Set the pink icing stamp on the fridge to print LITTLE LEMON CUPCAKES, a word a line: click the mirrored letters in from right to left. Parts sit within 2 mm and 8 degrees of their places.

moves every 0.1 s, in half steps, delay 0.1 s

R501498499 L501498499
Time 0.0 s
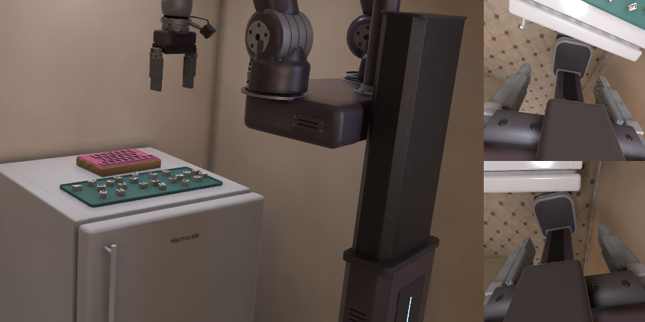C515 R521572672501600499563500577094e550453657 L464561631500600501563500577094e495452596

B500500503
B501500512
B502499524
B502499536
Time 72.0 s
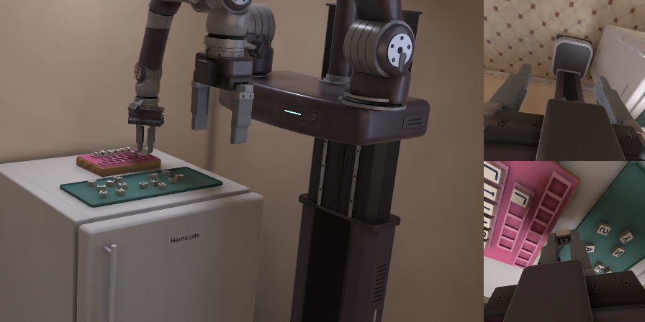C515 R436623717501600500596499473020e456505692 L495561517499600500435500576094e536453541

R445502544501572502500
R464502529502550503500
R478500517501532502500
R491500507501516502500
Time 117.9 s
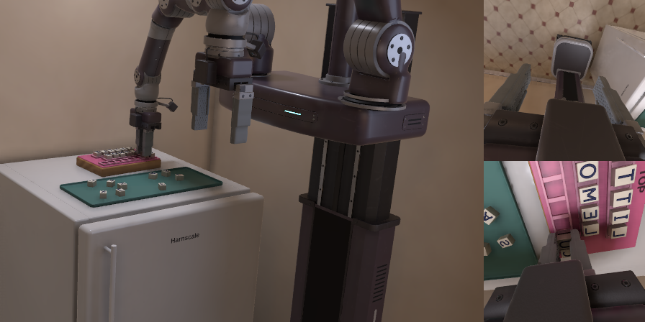C515 R437628725500600500430500572020e460512695 L495561517499600500435500576094e536453541

hold
R502500499
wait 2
R502504499
R502510499
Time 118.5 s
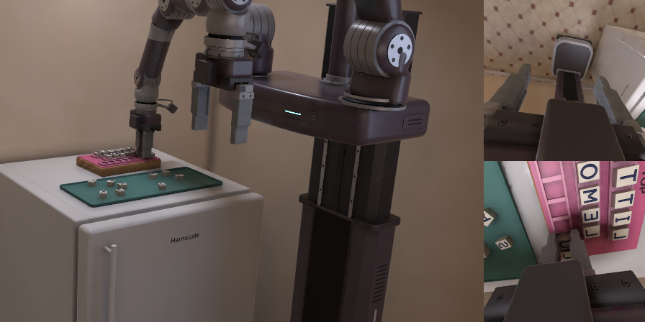C515 R437629725500600500430500572020e460513695 L495561517499600500435500576094e536453541

R502512499
R502514499
R502516499
hold
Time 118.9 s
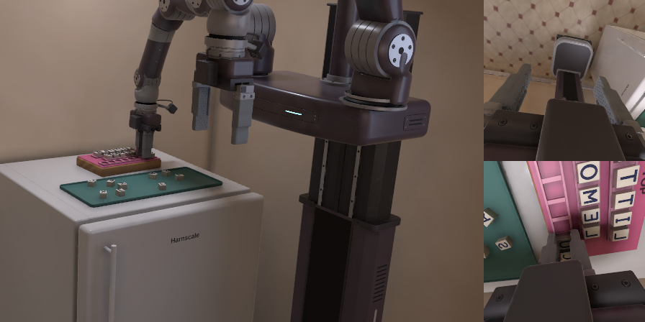C515 R437629725500600500430500572020e460514695 L495561517499600500435500576094e536453541

hold
R502512499
R502506499
R502504499
R502502499502500499510
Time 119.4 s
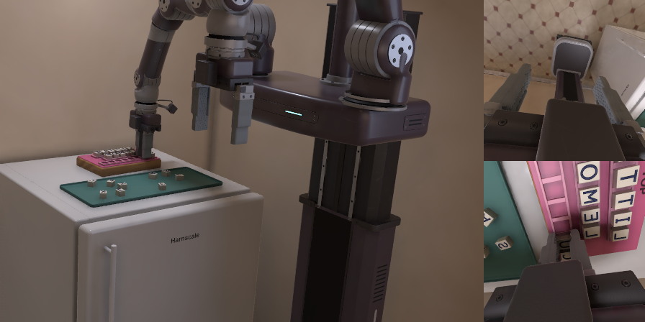C515 R437629725500600500430500571020e460514695 L495561517499600500435500576094e536453541

R502500499502500499508
hold
hold
R503494498
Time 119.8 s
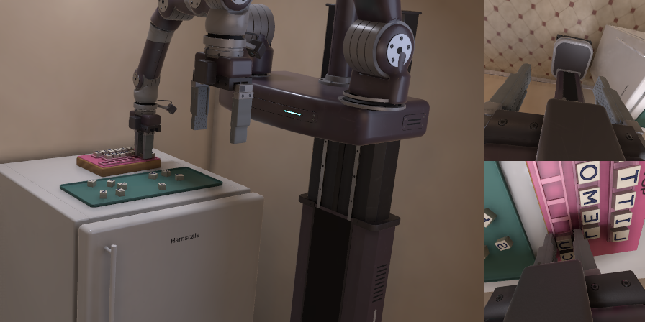C515 R437630725501600500430500572028e460514695 L495561517499600500435500576094e536453541

R503480498
R500466497500502500508
R497470487500506500500
R493482469498516501500
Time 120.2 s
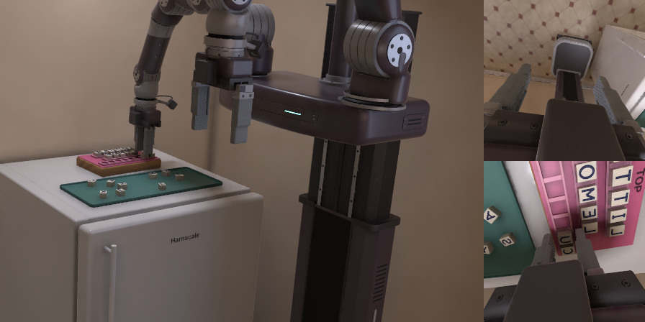C515 R437625724500600500431500573036e460509694 L495561517499600500435500576094e536453541

R485490440498530501500
R475492415500546500500
R470496391500558500500
R465498377498566501500
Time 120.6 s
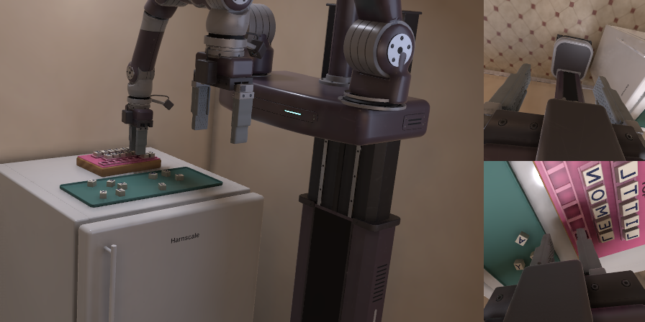C515 R432624708500600500456500590036e454503686 L495561517499600500435500576094e536453541

R465502369498568501500
R465504369498568501500
R470508386498560501500
R476510406498550501500
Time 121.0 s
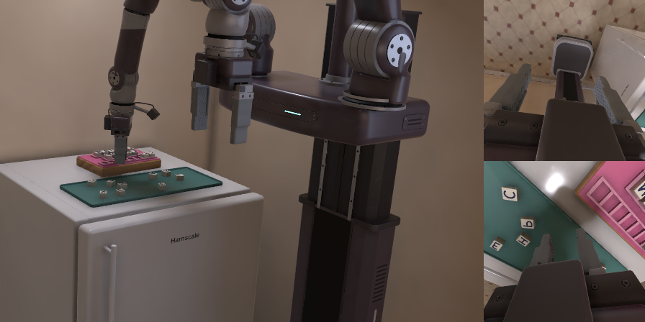C515 R425625680501600501506499600036e444501671 L494561517499600500435500576094e536453541

R483508437498534501500
R492506461498522501500
R498504481
hold
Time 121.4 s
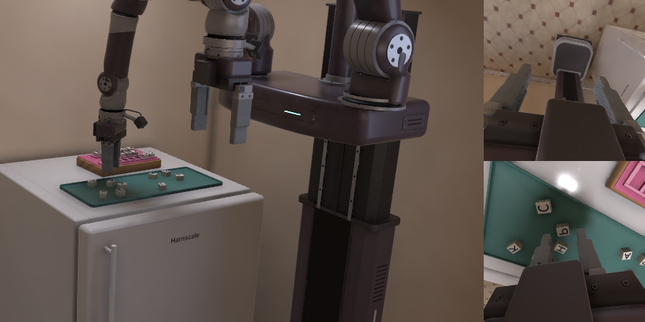C515 R423627673500600501520499598036e440502664 L494561517499600500435500576094e536453541

R502498499498500501500
hold
hold
R502512499
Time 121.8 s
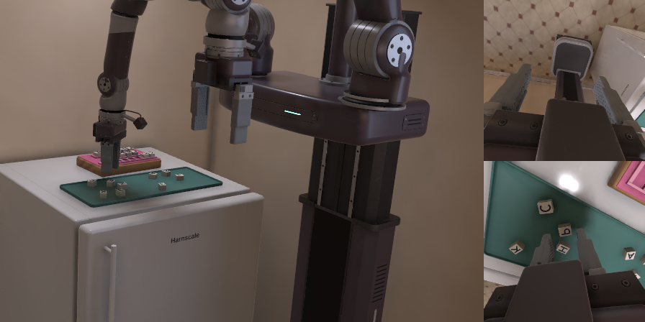C515 R423627673500600500520500598036e440502665 L495561517499600500435500576094e536453541

R502526499
R503534500
R501534502
R503526500
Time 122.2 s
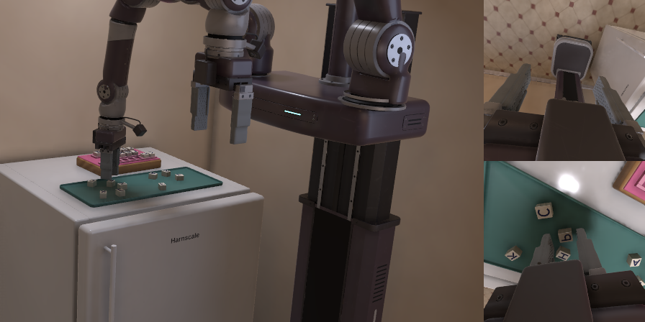C515 R423634673500600500520500598036e439508665 L494561517499600500435500576094e536453541

R502516499
R502506499
hold
hold
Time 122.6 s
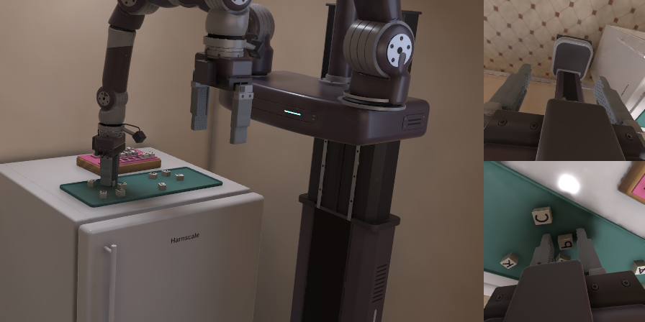C515 R423636673500600500520500598036e439511665 L495561517499600500435500576094e536453541

hold
R503498500500500500464
hold
hold
hold
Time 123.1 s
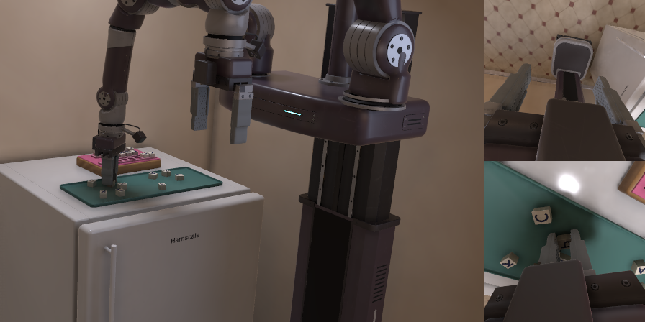C515 R423636673500600500520500598020e439511665 L494561517499600500435500576094e536453541

R503494500
R503476500
R504458502
R504448512500494500500
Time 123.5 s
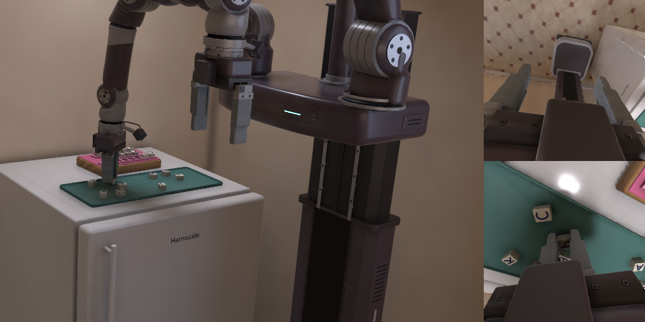C515 R423632673500600500520500598020e440506665 L494561517499600500435500576094e536453541

R508452527500484500500
R514462553500468500500
R520474579502454499500
R525484602500442497500
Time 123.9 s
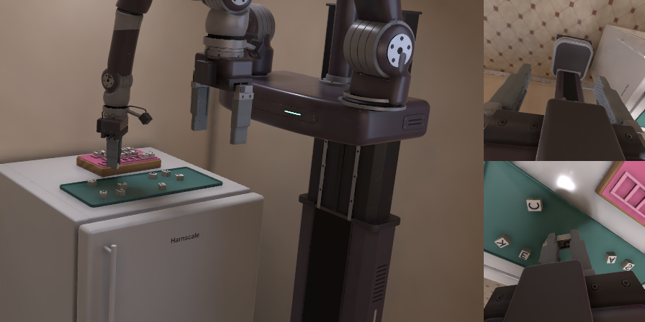C515 R425624683500600500499500600020e445500671 L495561517499600500435500576094e536453541

R528492616502434499500
R529498620502430499500
R530502617502432499500
R527502604503440500500
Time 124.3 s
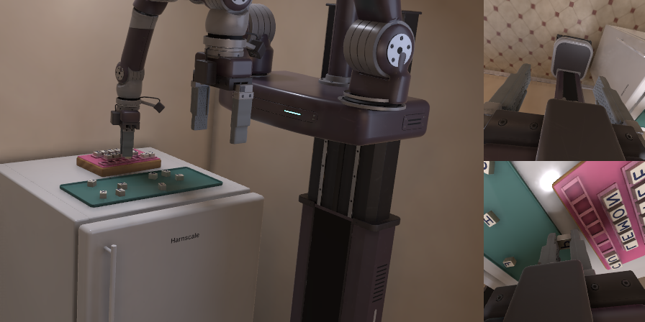C515 R430623707500600499453501588020e453504685 L495561517499600500435500576094e536453541

R522502585503450500500
R516502559503466500500
R510502535502478499500
hold
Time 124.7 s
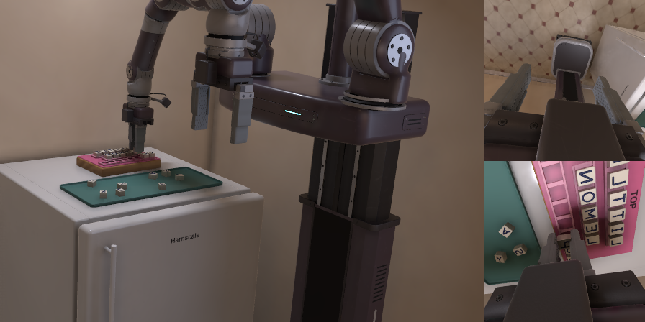C515 R433624721500600499430501572020e457508691 L495561517499600500435500576094e536453541

R502500503
hold
hold
R502506499
R502516499501498502500
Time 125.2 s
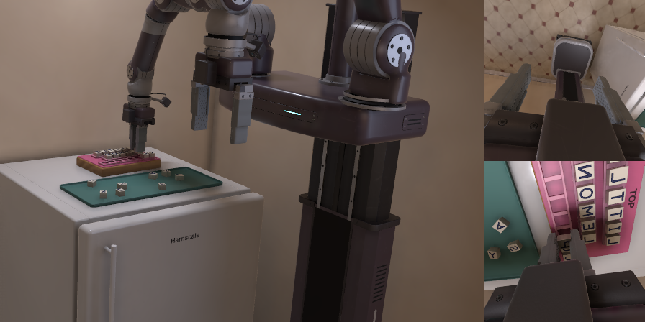C515 R433624721500600500430501572020e457509692 L495561517499600500435500576094e536453541

R502518499
R502514499
R502510499
R502508499
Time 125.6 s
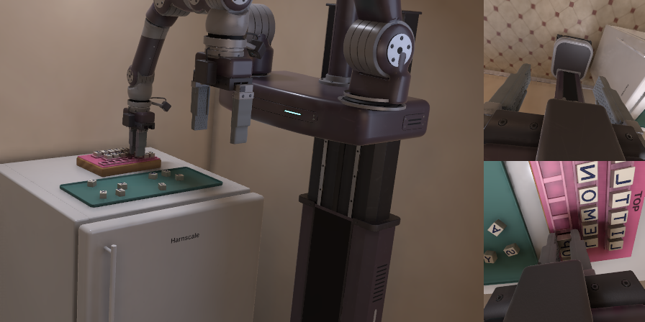C515 R433628721500600500429500571020e457512692 L495561517499600500435500576094e536453541

R502506499
R502506499
hold
hold
R502506499
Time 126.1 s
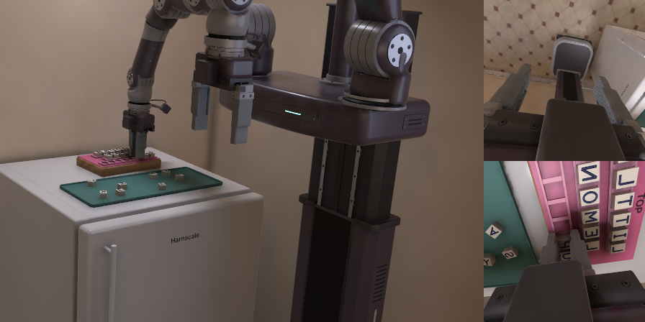C515 R433629721500600500429500571020e457513692 L495561517499600500435500576094e536453541

R502510499
R502514499
R503516500
hold
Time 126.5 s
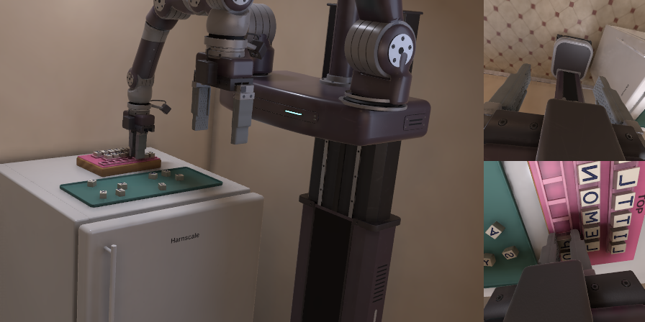C515 R433629721500600500429500571020e457514692 L495561517499600500435500576094e536453541

hold
hold
R502512499
R503506500
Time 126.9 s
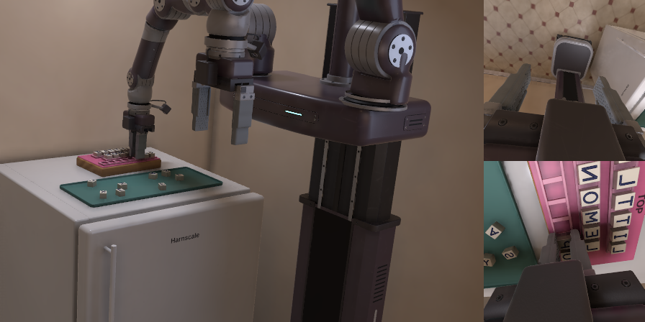C515 R433629721500600500430500571020e457514692 L495561517499600500435500576094e536453541

R503504500
R503500500500500500510
R503500500500500500508
hold
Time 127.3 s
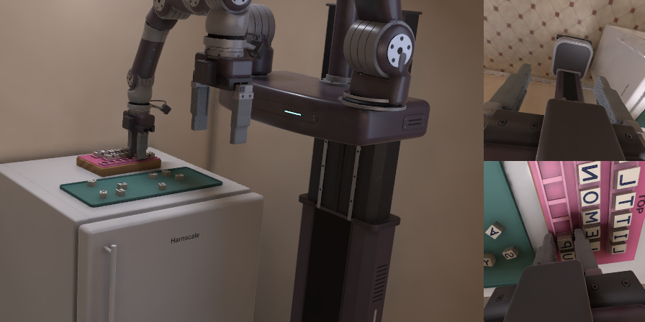C515 R433630721500600499430500571028e457513692 L494561517499600500435500576094e536453542

hold
R502494499
R500480497
R499466496500502500508
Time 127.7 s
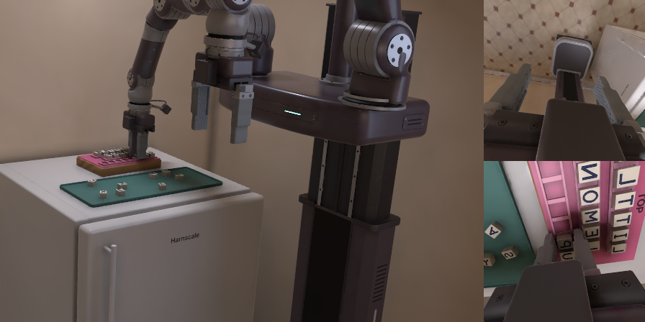C515 R433628721500600500430500571028e457512692 L495561517499600500435500576094e536453541

R496470485500508500500
R489482470500516500500
R478490443500532500500
R464494416500548500500
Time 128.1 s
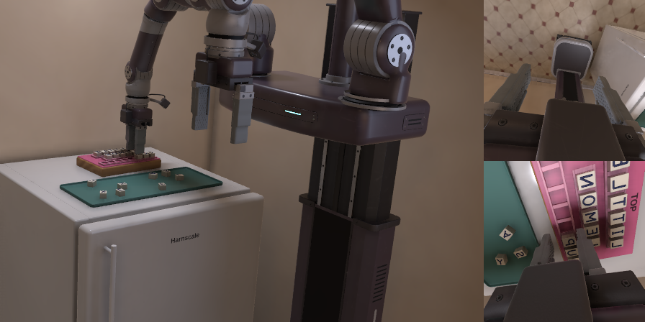C515 R430624715500600500439500579036e455507688 L495561517499600500435500576094e536453541

R454496394500562500500
R448498377498570501500
R445502370498574501500
R446504374498572501500
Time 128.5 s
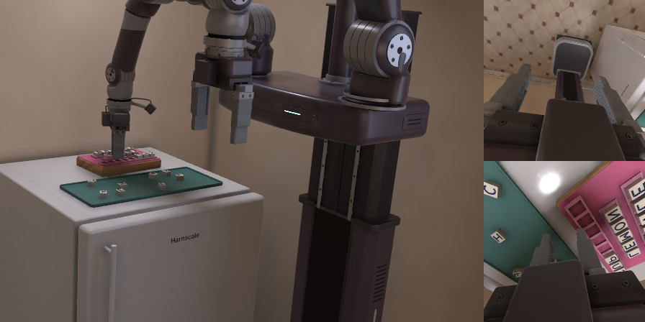C515 R420624692500600501483499598036e445503674 L495561517499600500435500576094e536453541

R453508389498564501500
R463510409497554502500
R474510436497538502500
R484506461498522501500
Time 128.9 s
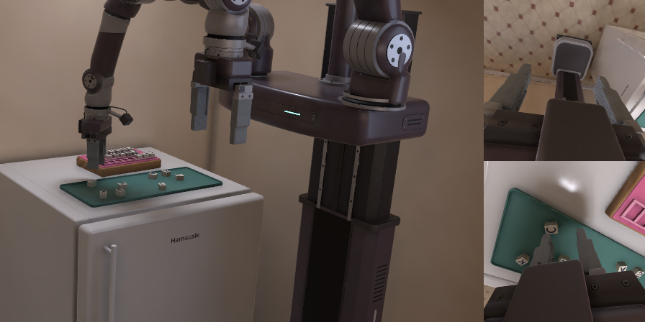C515 R412626673500600501521499598036e438504661 L494561517499600500435500576094e536453541

R493502482498510501500
hold
hold
hold
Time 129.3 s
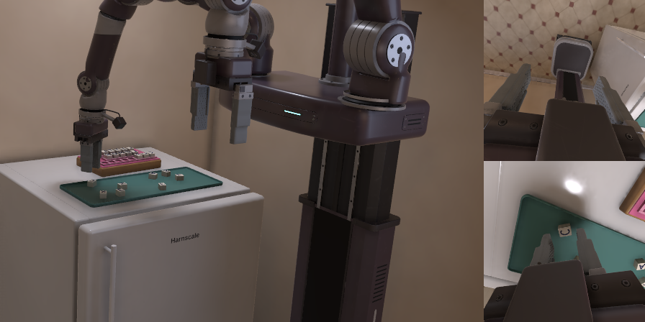C515 R411627670500600500526500597036e437505660 L495561517499600500435500576094e536453541

R503512500
R502526499
R503536498
R502534499500500500500
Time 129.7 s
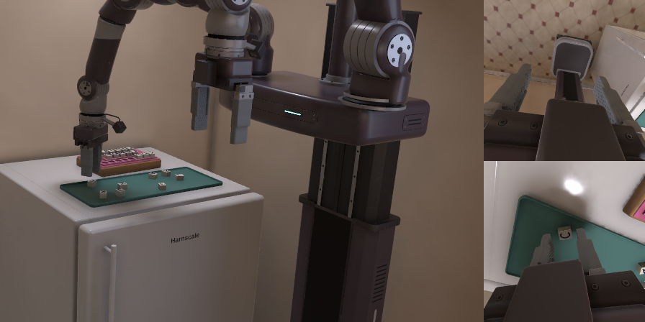C515 R411632670500600500526500597036e436510660 L494561517499600500435500576094e536453541

R503526500
R503516500
R503506500
hold
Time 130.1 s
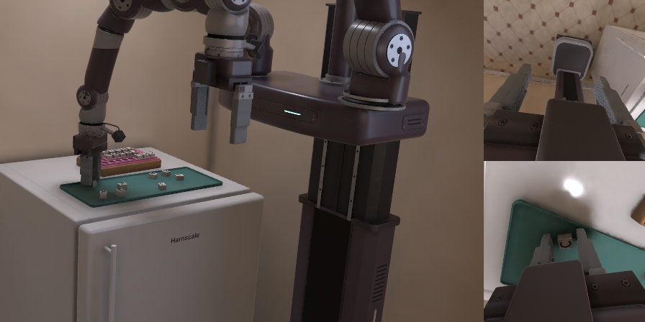C515 R411636670500600500526500597036e435514660 L494561517499600500435500576094e536453541

hold
R503498500500500500464
hold
hold
hold
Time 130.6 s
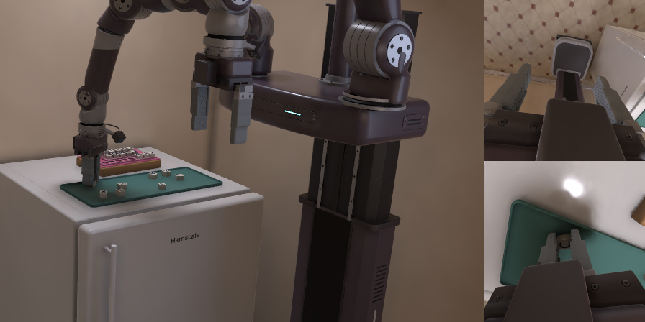C515 R411636670500600500526500597020e435514660 L494561517499600500435500576094e536453541

R503486500
R503464500
R505450506500496500500
R510448515500490500500
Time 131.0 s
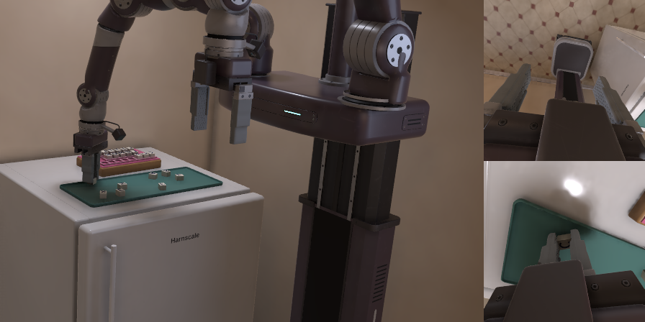C515 R410631671500600500525500597020e436508660 L494561517499600500435500576094e536453541

R518456539500476500500
R528468564500460500500
R538480590502444499500
R544488606502434499500
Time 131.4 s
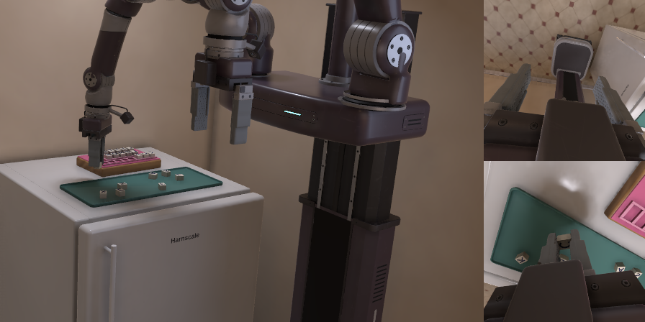C515 R415624680500600499504501600020e442503669 L495561517499600500435500576094e536453541

R547494616502428499500
R548500618502426499500
R546502609503430500500
R541502593503440500500
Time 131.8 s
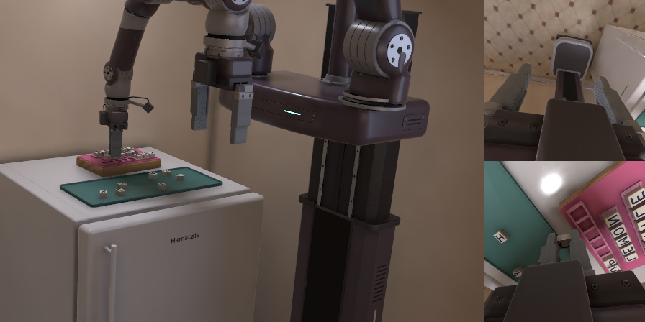C515 R423623704500600499455501589020e451505683 L495561517499600500435500576094e536453541

R531502570503456500500
R519502546502470499500
R512502524502484499500
R506500508
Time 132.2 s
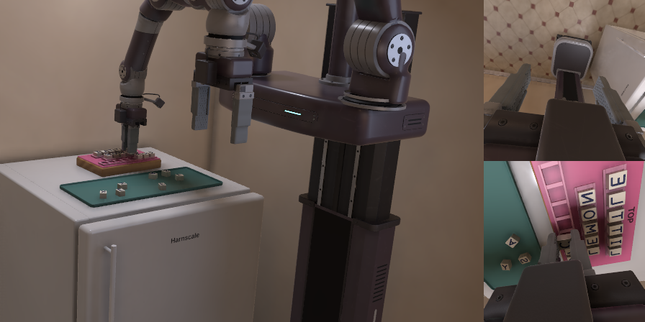C515 R429624717500600499431501572020e455508689 L495561517499600500435500576094e536453541

R501498502
hold
hold
hold
R502508499500498500500
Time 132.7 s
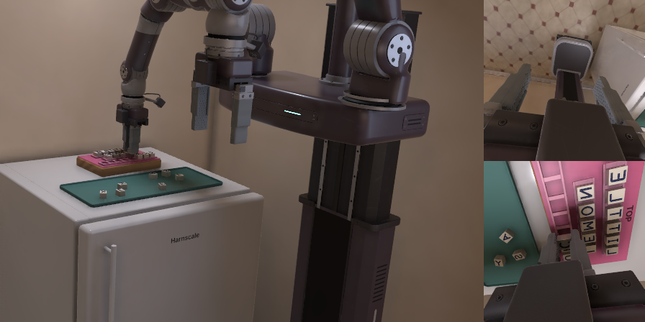C515 R429624717500600500430500572020e455508689 L495561517499600500435500576094e536453541

R503516498
R503518498501498502500
R503514500
R503510500
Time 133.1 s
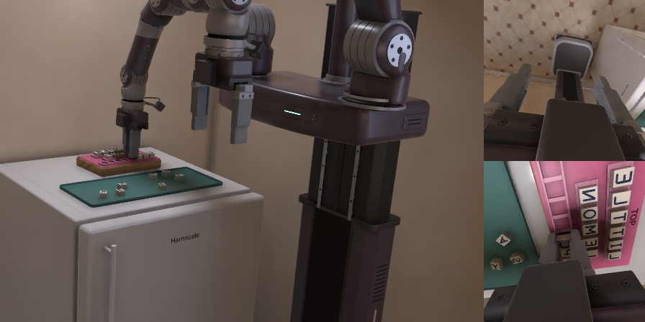C515 R429628717500600500429500571020e455511689 L495561517499600500435500576094e536453541

R502508499
R502504499
R503504500
hold
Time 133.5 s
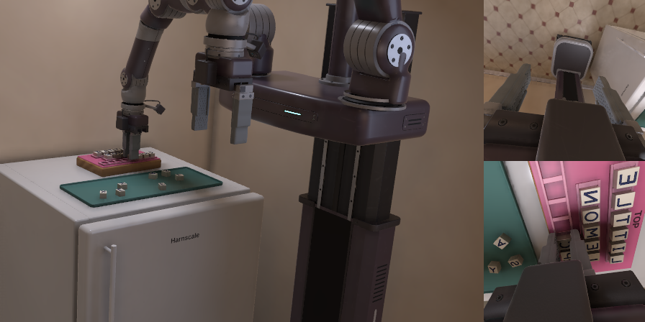C515 R429629717500600500429500571020e454513689 L495561517499600500435500576094e536453541

R502500499
hold
hold
R503504500
R503510500
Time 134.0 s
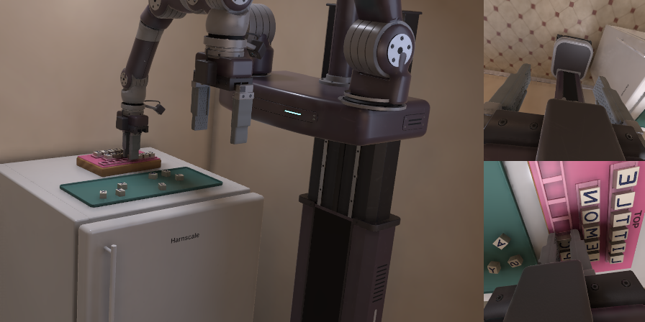C515 R429629717500600500429500571020e454513689 L495561517499600500435500576094e536453541

R503514500
R503514500
R503516500
hold
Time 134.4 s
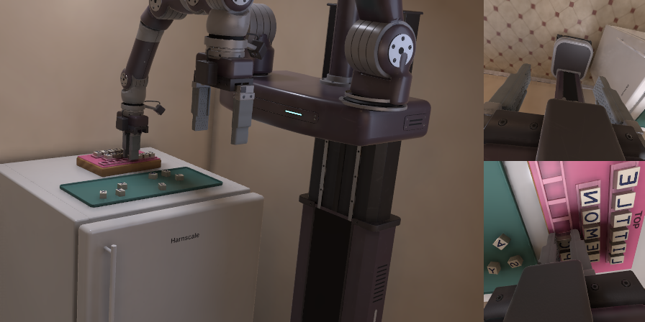C515 R429629717500600500429500571020e454514690 L495561517499600500435500576094e536453541

hold
R503512500
R503506500
R503504500
R503502500500500500510
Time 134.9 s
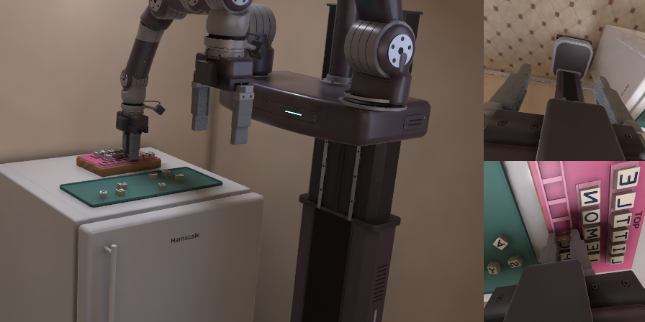C515 R429629717500600500429500571020e454513689 L495561517499600500435500576094e536453541

R503500500500500500508
hold
hold
R503494498
